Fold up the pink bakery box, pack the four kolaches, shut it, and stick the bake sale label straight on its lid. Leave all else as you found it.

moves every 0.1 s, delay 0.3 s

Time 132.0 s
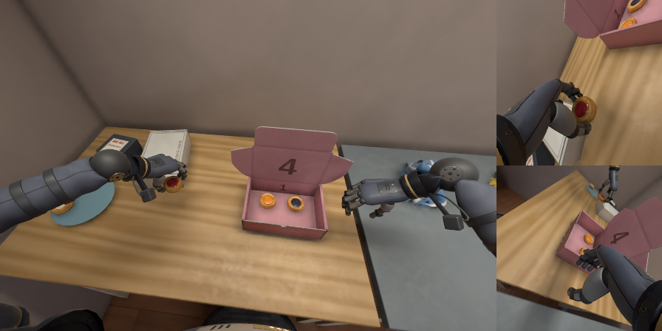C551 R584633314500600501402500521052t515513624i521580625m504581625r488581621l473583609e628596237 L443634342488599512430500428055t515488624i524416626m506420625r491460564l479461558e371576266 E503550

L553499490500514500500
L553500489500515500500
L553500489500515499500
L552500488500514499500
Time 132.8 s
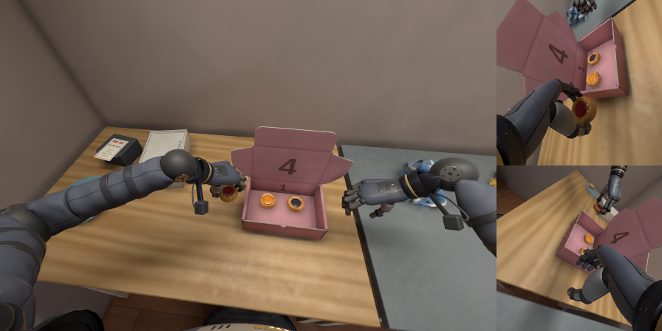C551 R583633314500600501402500521052t515513624i521580625m504581625r488581621l473583609e628596237 L489633333494598516407500463055t515488624i524416626m506420625r491460564l479461558e393593288 E503550

L552499488500515499500
L552499488500515500500
L552501488500514500500
L552503488500514499500
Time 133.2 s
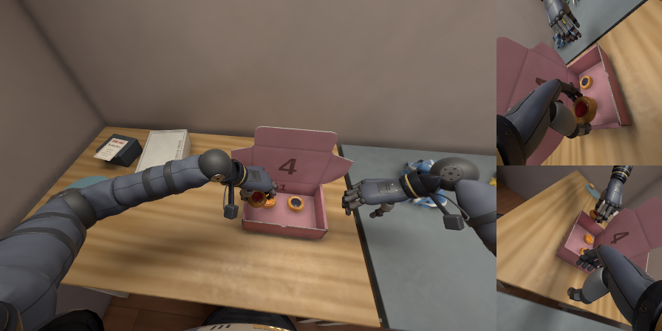C551 R583633314500600501402500521052t515513624i521580625m504581625r488581621l473583609e628596237 L512633328497598517401500484055t515488624i524416626m506420625r491460564l479461558e410597299 E503550

L547511489500512499500
L538525491500509500500
L525538494500506500500
L512545497
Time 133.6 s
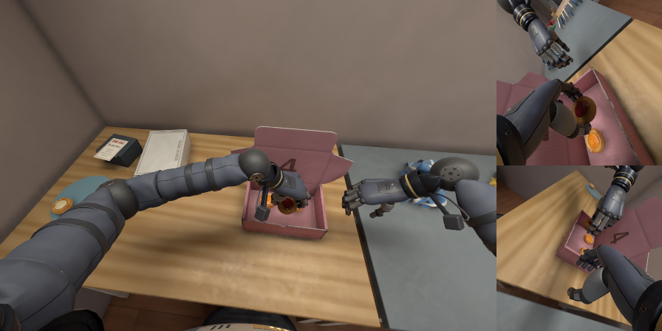C551 R583633314500600501402500521052t515513624i521580625m504581625r488581621l473583609e628596237 L534634323501599517400500506055t515488624i524416626m506420625r491460564l479461558e430598306 E503550

L503542500
L500534500
L500524500
L500514500
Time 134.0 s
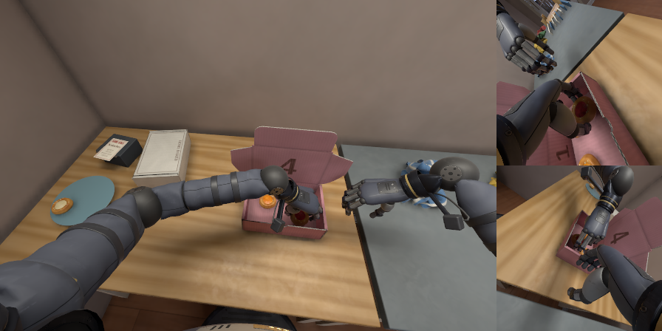C551 R583633314500600501402500521052t515513624i521580625m504581625r488581621l473583609e628596237 L544651321501599517401499513055t515488624i524416626m506420625r491460564l479461558e441603304 E503550

L499506500
L499502500
hold
hold
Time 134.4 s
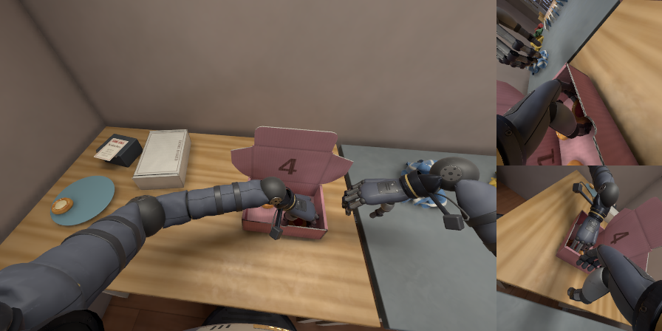C551 R583633314500600501402500521052t515513624i521580625m504581625r488581621l473583609e628596237 L544660321502599517401499513055t515488624i524416626m506420625r491460564l479461558e442607301 E503550

hold
Lt500502500i500499500m500498500r499500501
Lt500504500i500498500m500495500r499500502l500500501
Lt500505500i500497500m500494500r500500502
Ll500500501
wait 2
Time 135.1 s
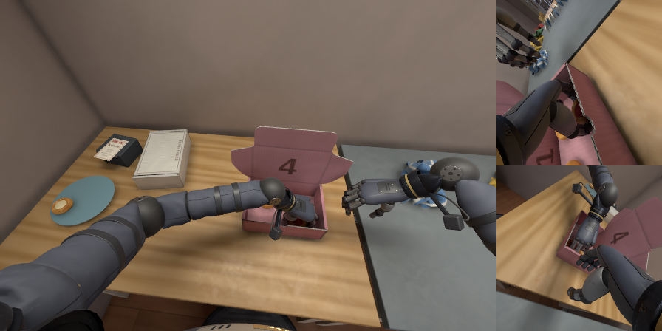C551 R583633314500600501402500521052t515513624i521580625m504581625r488581621l473583609e628596237 L544660321502599517401500513058t515490624i524415626m506417625r490460565l479461558e442607300 E503550

L500499500
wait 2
L500496500
L500490500
L500481500
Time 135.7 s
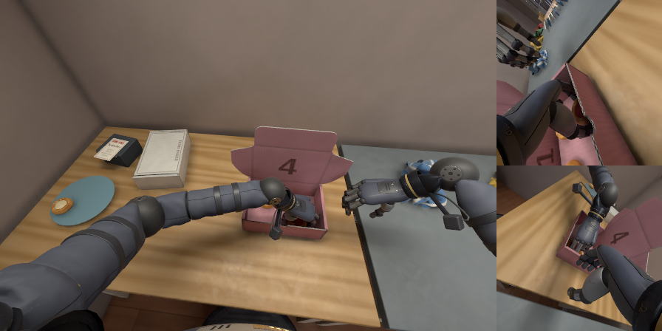C551 R583633314500600501402500521052t515513624i521580625m504581625r488581621l473583609e628596237 L544660321502599517401500513064t515493624i524413626m506413625r490460566l479461559e442607300 E503550

L499472500
L497462500
L493454501
L482456501500498500500
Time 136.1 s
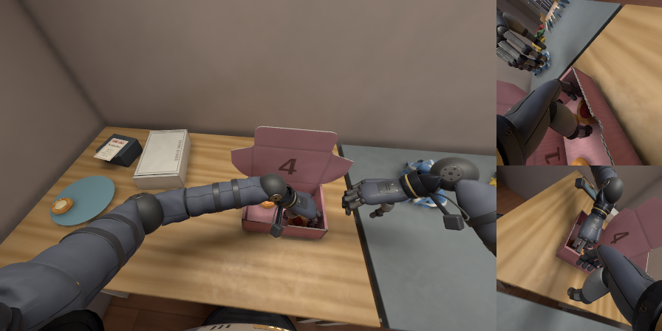C551 R583633314500600501402500521052t515513624i521580625m504581625r488581621l473583609e628596237 L544655321502599517401500513064t515493624i524413626m506413625r490460566l479461559e442606301 E503550

L466468502500495500500
L454483503500494500500e457491497
L448493503500493500500e452493491
L447499503499492500500
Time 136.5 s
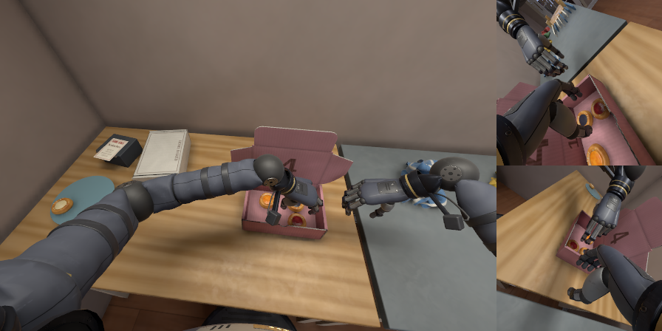C551 R583633314500600501402500521052t515513624i521580625m504581625r488581621l473583609e628596237 L538636321502598518401500511065t515493624i524413626m506413625r490460566l479461559e437600306 E503550

L447501503499492500500
L447501504500492501500
L447501503500492501500
L447501503500492500500
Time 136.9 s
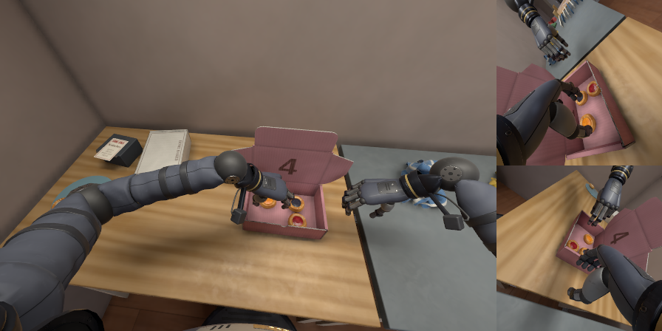C551 R584633314500600501402500521052t515513624i521580625m504581625r488581621l473583609e628596237 L519633323500598518400500501065t515493624i524413626m506413625r490460566l479461559e418597302 E503550

L447501503500492500500
L447501504499492501500
L447501504499492501500
L447501503500492500500
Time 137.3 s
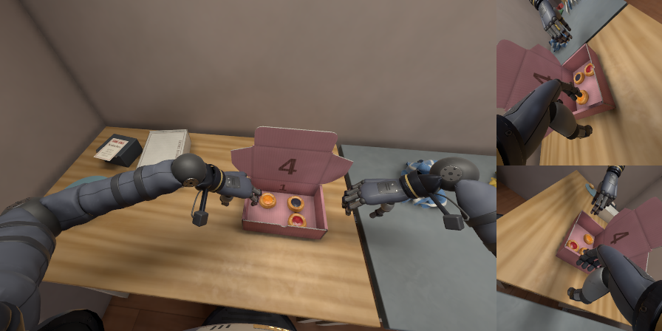C551 R583633314500600501402500521052t515513624i521580625m504581625r488581621l473583609e628596237 L493633324498598518401500487065t515493624i524413626m506413625r490460566l479461559e397593292 E503550

L447501503500492500500
L447501503500492500500
L447501504500492500500
L447501504500492501500
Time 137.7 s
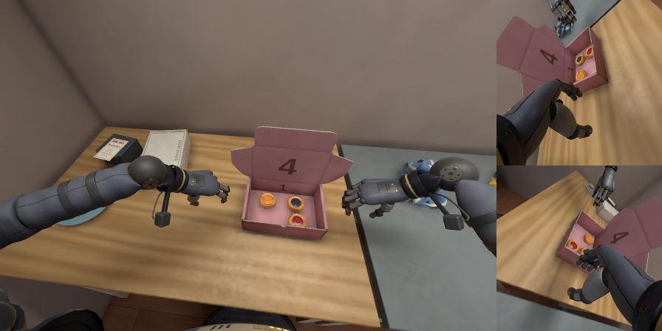C551 R583633314500600501402500521052t515513624i521580625m504581625r488581621l473583609e628596237 L473634326496598517403500477065t515493624i524413626m506413625r490460566l479461559e380585278 E503550

L447501504500492501500
L447501503500492500500
L447501503500492500500
L447501504500492500500
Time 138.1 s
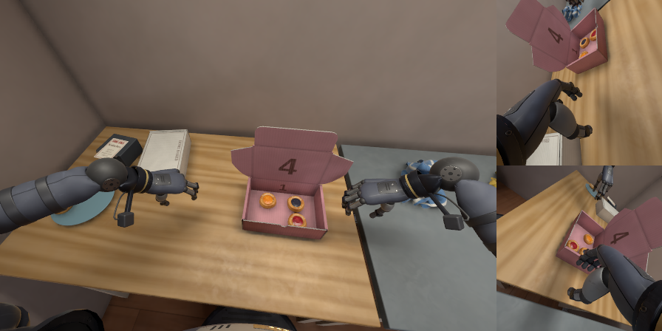C551 R584633314500600501402500521052t515513624i521580625m504581625r488581621l473583609e628596237 L447634328493598516407500464065t515493624i524413626m506413625r490460566l479461559e369573263 E503550

L447501504499492500500
L447500504500492500500
L447501503500492501500
L447501503500492501500
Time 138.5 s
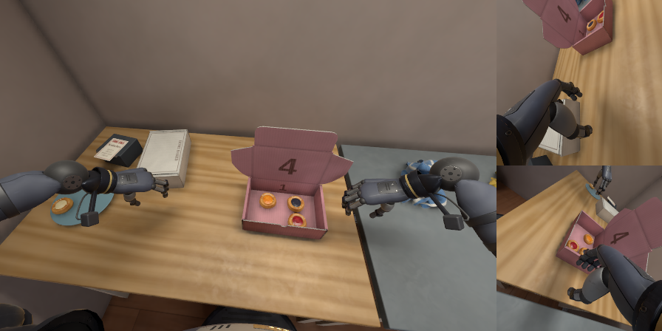C551 R584633314500600501402500521052t515513624i521580625m504581625r488581621l473583609e628596237 L424635329492598515412500453065t515493624i524413626m506413625r490460566l479461559e365561252 E503550

L447501503500492500500
L447501504500492500500
L447501504500492500500
L447501503500492500500
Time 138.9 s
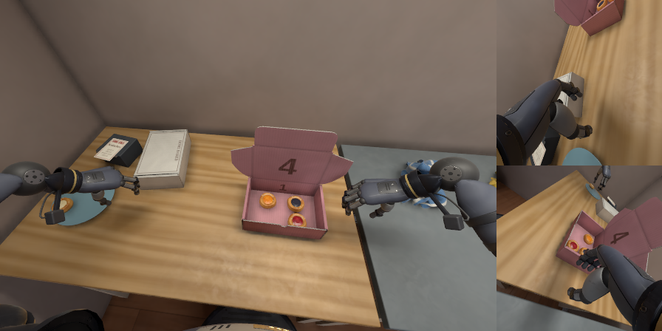C551 R583633314500600501402500521052t515513624i521580625m504581625r488581621l473583609e628596237 L401635331490598514418500443065t515493624i524413626m506413625r490460566l479461559e363552246 E503550

L446500503500492500500
L447501503500492501500
L447501503500492501500
L447501504499491500500
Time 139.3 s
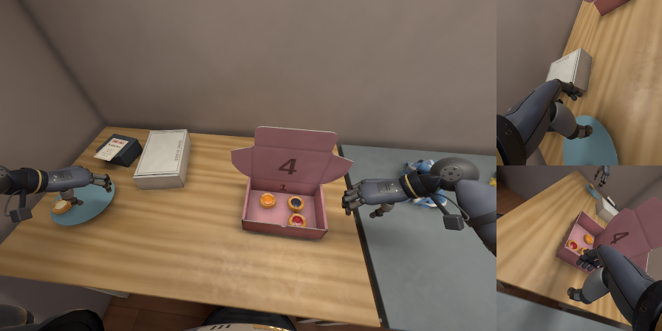C551 R584633314500600501402500521052t515513624i521580625m504581625r488581621l473583609e628596237 L378635333489599513425500433065t515493624i524413626m506413625r490460566l479461559e363549244 E503550

L447501504500491500500
L450505503500492501500
L454511503500492501500
L466518502500492500500
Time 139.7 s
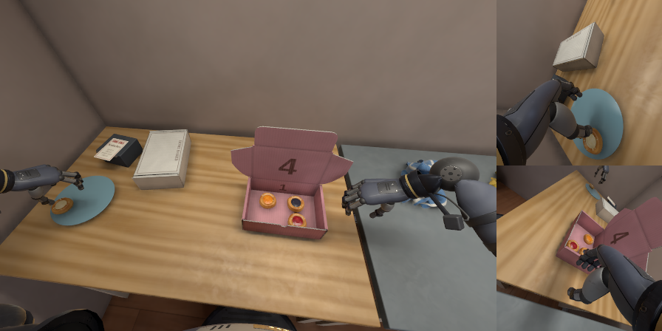C551 R583633314500600501402500521052t515513624i521580625m504581625r488581621l473583609e628596237 L357635334487599511433500426065t515493624i524413626m506413625r490460566l479461559e363552245 E503550

L483523501500493500500
L495522500500496501500
L499515500500498501500
L500508500500499501500
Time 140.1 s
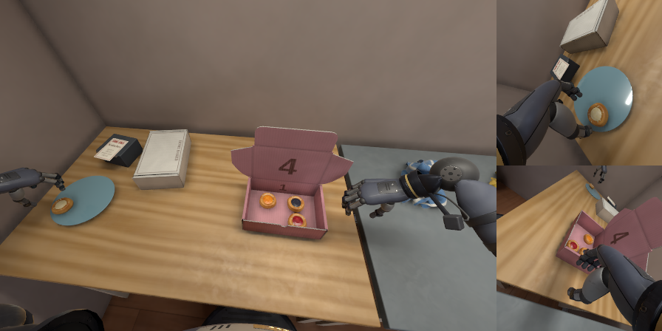C551 R584633314500600501402500521052t515513624i521580625m504581625r488581621l473583609e628596237 L338641335486599510444500417065t515493624i524413626m506413625r490460566l479461559e364560251 E503550

hold
hold
hold
L500503500t500504500i500496500m500496500
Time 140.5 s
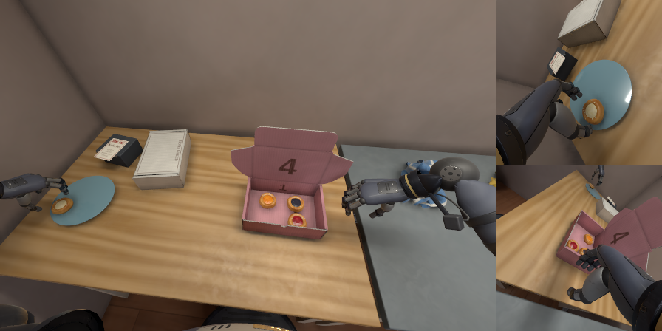C551 R583633314500600501402500521052t515513624i521580625m504581625r488581621l473583609e628596237 L337647336485598509446500416065t515493624i524413626m506413625r490460566l479461559e365563253 E503550

L500508500
L500515500
L500519500e503510508
L499519500e504510508
L500516501
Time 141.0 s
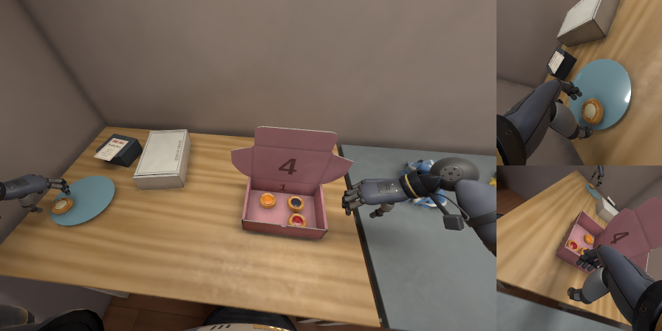C551 R583633314500600501402500521052t515513624i521580625m504581625r488581621l473583609e628596237 L337649336485598509446500416070t515496624i524410626m506410625r490460566l479461559e365564254 E503550

L500511500
L500506500
hold
hold
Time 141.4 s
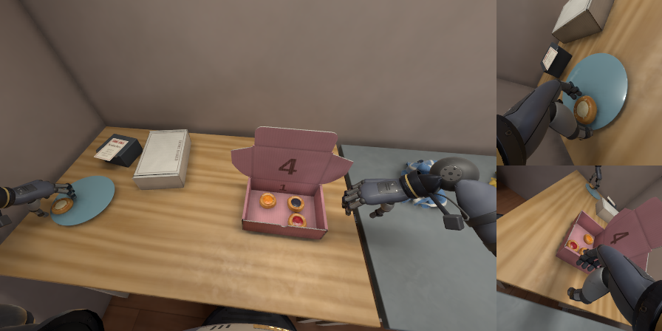C551 R584633314500600501402500521052t515513624i521580625m504581625r488581621l473583609e628596237 L337656336485598509446500416072t515497624i524410626m506409625r490460566l479461559e367569257 E503550

Lt500496500i500503500m500504500
Lt500488500i500511500m500512500
Lt500488500m500512500
Lt500489500i500511500m500511500
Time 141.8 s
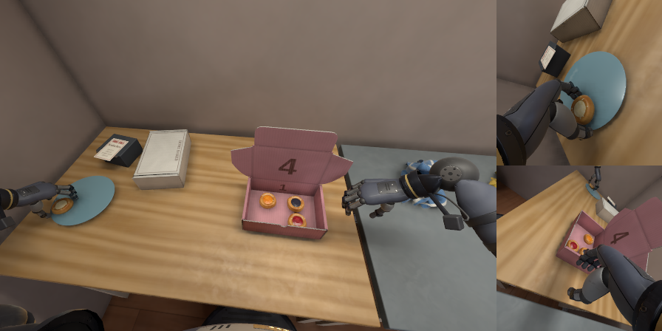C551 R583633314500600501402500521052t515513624i521580625m504581625r488581621l473583609e628596237 L337658336485598509446500416072t515497624i524410626m506410625r490460566l479461559e367570257 E503550

Lt500497500i500505500m500505500
Lt500497500i500505500m500504500
Lt500497500i500505500
hold
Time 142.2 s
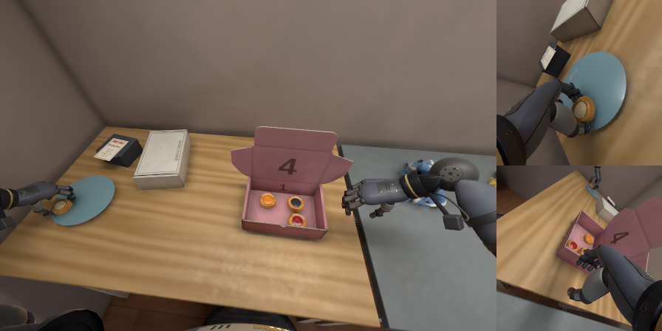C551 R583633314500600501402500521052t515513624i521580625m504581625r488581621l473583609e628596237 L337658336485598509446500416049t515486625i524420626m506422625r490460566l479461559e367570257 E503550

Lt500498500i500501500
Li500501500r500500499l500500499
hold
Lr500500498
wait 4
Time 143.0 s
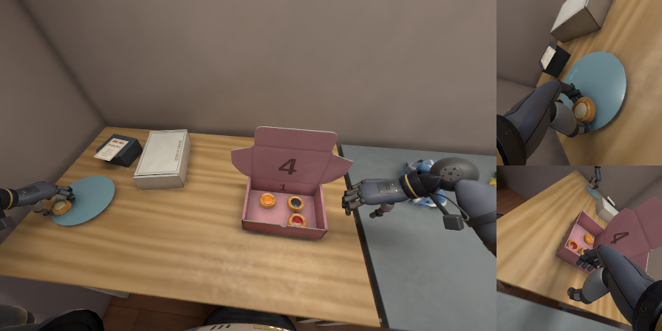C551 R583633314500600501402500521052t515513624i521580625m504581625r488581621l473583609e628596237 L337658336485598509446500416048t515486625i524422626m506423625r490460565l478461558e367570257 E503550

Ll501500499
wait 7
L500497500
L500490500
L499480500
L500470500
L503460500500504500500
L509455500500507500500
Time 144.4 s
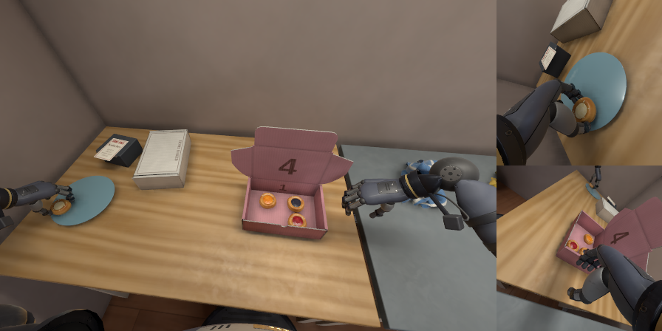C551 R584633314500600501402500521052t515513624i521580625m504581625r488581621l473583609e628596237 L337656336485598509446500416048t515486625i524422626m506423625r490460564l479461557e367569256 E503550

L526466498500509499500
L542480497500510499500
L551492497500510500500
L553497497500510500500
